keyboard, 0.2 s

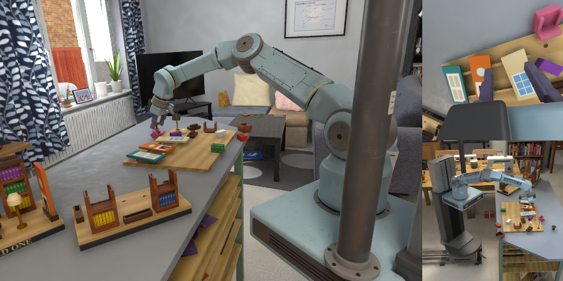R -237 291 1086, -38 92 11, 39 5 92, 50. Camera 393, -1 32 95, 100 4 0

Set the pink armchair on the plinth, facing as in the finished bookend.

> d3 f9 w47 i2 q3 j1
